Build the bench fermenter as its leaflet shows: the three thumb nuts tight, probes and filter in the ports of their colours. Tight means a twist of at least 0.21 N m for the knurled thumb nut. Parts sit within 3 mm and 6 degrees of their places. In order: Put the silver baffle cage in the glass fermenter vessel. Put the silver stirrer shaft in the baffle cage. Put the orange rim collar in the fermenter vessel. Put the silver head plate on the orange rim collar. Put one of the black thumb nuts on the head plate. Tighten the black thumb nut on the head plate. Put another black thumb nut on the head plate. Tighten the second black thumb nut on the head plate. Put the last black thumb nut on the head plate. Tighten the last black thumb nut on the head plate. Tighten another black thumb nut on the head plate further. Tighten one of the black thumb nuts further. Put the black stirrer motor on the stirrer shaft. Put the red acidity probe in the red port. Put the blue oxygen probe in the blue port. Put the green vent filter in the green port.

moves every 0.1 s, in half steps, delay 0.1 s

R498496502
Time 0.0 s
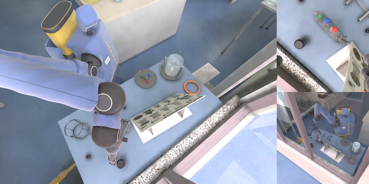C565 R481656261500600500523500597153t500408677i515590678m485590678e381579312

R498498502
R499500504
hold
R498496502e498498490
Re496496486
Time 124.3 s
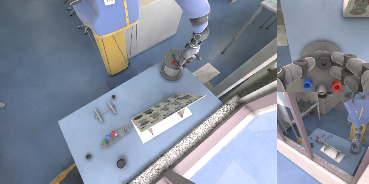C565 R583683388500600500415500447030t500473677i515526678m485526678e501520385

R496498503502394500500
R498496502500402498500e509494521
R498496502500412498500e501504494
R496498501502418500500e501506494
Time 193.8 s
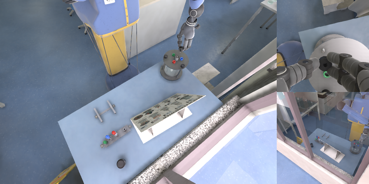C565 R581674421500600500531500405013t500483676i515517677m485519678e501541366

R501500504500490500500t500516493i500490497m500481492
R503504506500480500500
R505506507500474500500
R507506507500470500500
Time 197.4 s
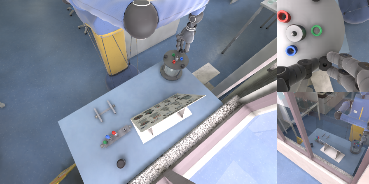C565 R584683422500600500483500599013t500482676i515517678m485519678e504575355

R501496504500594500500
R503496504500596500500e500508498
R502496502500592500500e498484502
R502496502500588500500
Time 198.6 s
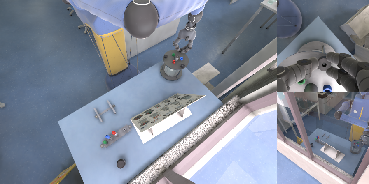C565 R583683423500600500594500466013t500481676i515515677m485517677e505571356

R500496500500528500500
hold
R500498498500500500500
hold
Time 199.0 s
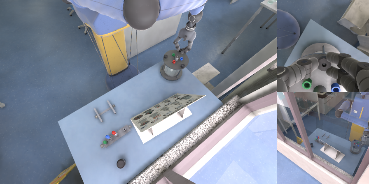C565 R583683423500600500589500455013t500481676i515515677m485517677e504567357

Rt500511496i500496499m500491497
R500496500498496500500t500501500i500499500m500499500
R500496500498492500500t500499500i500501500m500501500
R500498500500492500500t500498500i500503500m500503500
R498498500500480500500t500497500i500504500m500504500
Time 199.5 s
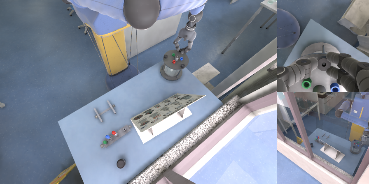C565 R584683423500600500590500457017t500478677i515517678m485518678e505567357

R498498500500456500500t500495499i500508500m500506500e499482504
R498498500500432500500t500495499i500508500
R498498500500416500500t500497499
R498498502500406500500t500499500i500502500m500502500e500468512
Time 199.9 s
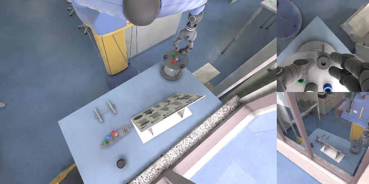C565 R583683422500600500599500485027t500474676i515523678m485523677e505563358

R500496500500404498500
R500498500500404498500m500501501e500464516
R500498500500400500500
R502498500500400500500e503462522
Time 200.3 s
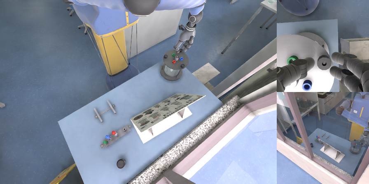C565 R584683422500600500585500553030t500473676i515526678m485525678e505556362

R502498500500400500500
R502498502500398500500e501462522
R502498502500398498500
R502496502500398498500e502460526
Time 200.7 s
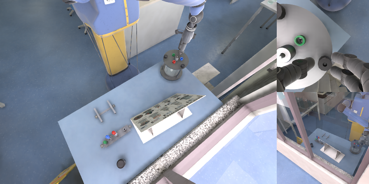C565 R584683422499600500525500597031t500473676i515526678m485526678e505547367

R500498502500398500500
R500498502500400500500e505462532
R501498504502400500500
R501498504502398500500e503462536
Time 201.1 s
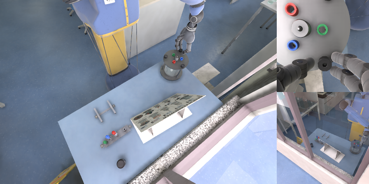C565 R585683422499600500443500582031t500473676i515526678m485526678e507536376

R501498504500398498500
R501498504500398498500
R499498504500396500500e506464542
R497498505502394500500
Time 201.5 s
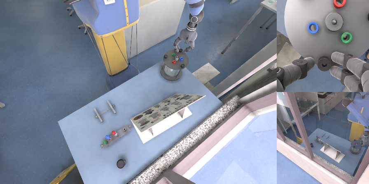C565 R585683422499600500402500520031t500473676i515526678m485526678e508527385

R499498504502394500500e505464546
R499498504502400498500e503476536
R497498505500408498500e502494510
R496496503500412498500e500498502
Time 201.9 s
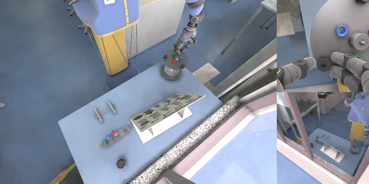C565 R585683423500600500416500446031t500473676i515526678m485526678e509522393

R498498500502414500500e501504494
R496498503502414500500e502502502
R496498503500414500500e499506494
R496496503500414498500
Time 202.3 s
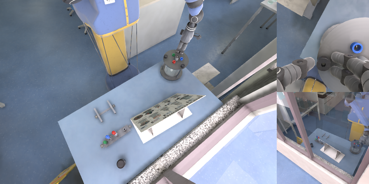C565 R585683423500600500458500409031t500473676i515526678m485526678e509521393

R496498503500416500500e501504494
R496498503500414500500e502502498
R498498502500414500500e501506494
R496498501500416500500e498510486
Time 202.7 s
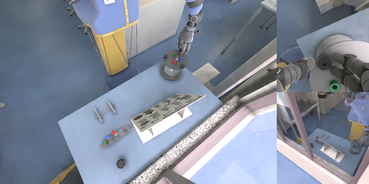C565 R584683423500600500521500402031t500473676i515526678m485526678e508521393

R496498501502424500500e496516476
R498498500500438500500
R498498502500466500500e502502500
R499498504
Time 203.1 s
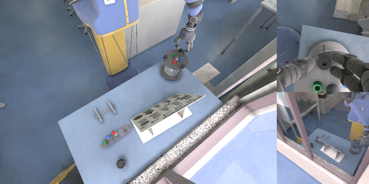C565 R584683423499600500572500431031t500473676i515526678m485526678e508522392

hold
hold
R500496502500502498500t500504500i500496500m500494499
R500496502500504498500
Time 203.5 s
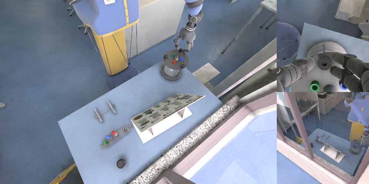C565 R584683423499600500573501431030t500473676i515525678m485525678e508522391

R498496502500504500500t500504501m500494500
R499498504500506500500t500504500i500496500m500495500
R501498504500516500500t500504500i500496500m500496500
R500498502500532500500t500505500i500496500m500500499
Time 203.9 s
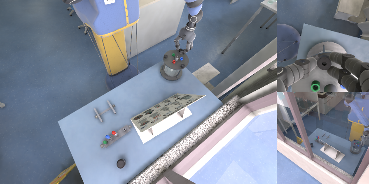C565 R584683423500600500569500428020t500478677i515521678m485520678e508523390

R501498504498562500500t500506498i500496499m500494498
R503498504498588500500t500513495i500492497m500489496
R502498502500600500500t500515493i500490496m500487496
R502498502500604500500t500515493i500490496m500487495e497542456
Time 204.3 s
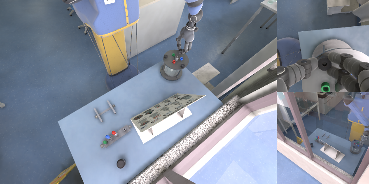C565 R584683423500600500534500406016t500480676i515519678m485518678e507527385

R502496502500604500500t500517493i500489496m500486495
R502496502498604500500t500517493
R502496500500604500500t500518493i500488496m500485495
R504496499500604500500m500486495e497542466
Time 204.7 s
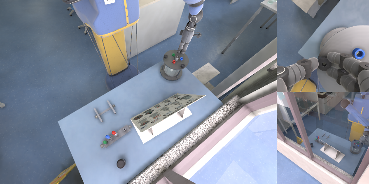C565 R585683423500600500459500409014t500481676i515518677m485517677e507536376

R502496500500604502500
R502496500500604502500
R502496498498604500500
R502496498498602500500e498538476
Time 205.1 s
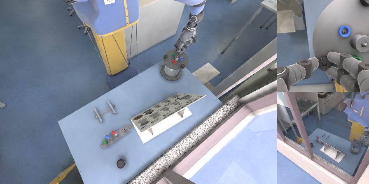C565 R585683423500600501404500474014t500481676i515518677m485517678e506548367

R500496498500600500500
R500496498500600500500
R500496498500600500500
R500496500498600500500e500536484
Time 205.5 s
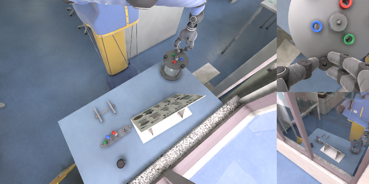C565 R585683422500600500408500539014t500482676i515518678m485518678e505554363

R498494500498600502500
R498494500500598502500
R498494500500598500500e498534484
R498494502498600500500
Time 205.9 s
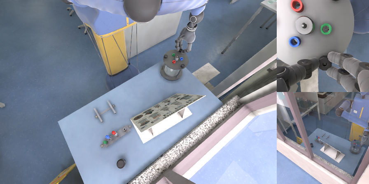C565 R585683422499600500458499591014t500482676i515519678m485518678e505563359

R498496502498600500500i500487495m500484494
R499494504500600500500e498534488
R501494504500598500500
R501494504500596500500
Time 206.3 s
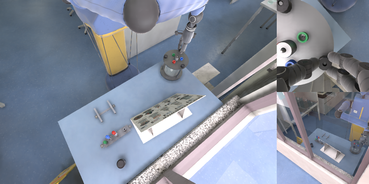C565 R584684422500600500531500595014t500482676i515519678m485518678e504570356

R501494504500594500500e501526496
R501494504500590500500e501488504
R503494504500586500500e501480506
R503494506500586500500
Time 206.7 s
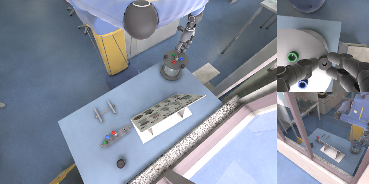C565 R583684422500600500585500553014t500482676i515518678m485517678e504574355

R503494504500588500500
R503494504500588500500e502510500
R503496506500580500500e502460512
R503496506500570500500e501428520
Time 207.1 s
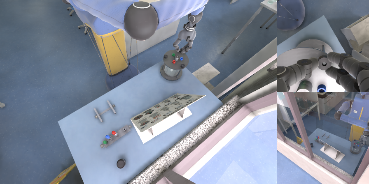C565 R583684422500600500600500490014t500481677i515518678m485516678e505576355

R503496504500546500500e501442518
hold
hold
hold
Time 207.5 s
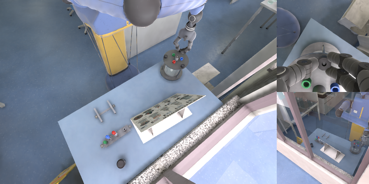C565 R583684423500600499590500456014t500481677i515517677m485516678e505565358

R502496502500496500500t500511495i500493497m500492497
R502496502500494500500t500502500i500499500m500499500
R501496504500492500500t500499500i500501500m500501500
R501496504500488498500t500498500i500503500m500503500
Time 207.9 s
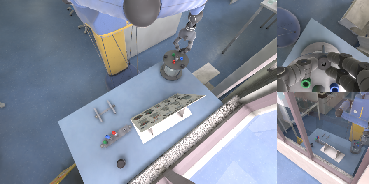C565 R584683423499600500591501458016t500479677i515518678m485516678e505565358

R500496502500466498500t500498500i500504500m500504500
R498498502500442500500t500495499i500507500m500508500
R498498502500422500500t500495499i500505500m500508500e500472510
R500498500500408500500t500497499m500505500
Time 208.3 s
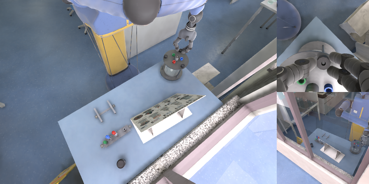C565 R584683422500600500598500481023t500475677i515522678m485521678e505563359

R500498500500402500500e500464514
R500498500500402500500i500501500
R500498500500402500500e501464518
R502498500500402498500
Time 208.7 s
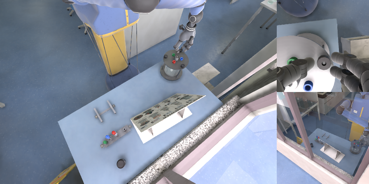C565 R584683422499600500582501557030t500473676i515525678m485525678e505553364

R500498500500402498500e501462522
R500496502500400500500
R502496502500398500500
R502498502500398500500e502462528
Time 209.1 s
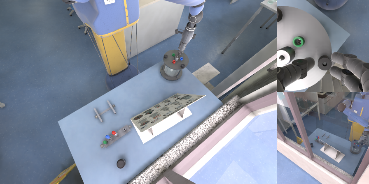C565 R584683422500600500531500595031t500473676i515525678m485525678e505546368

R502498502500398500500
R501498504500398500500e505462534
R501498504502398498500
R500498502502398498500e503462536
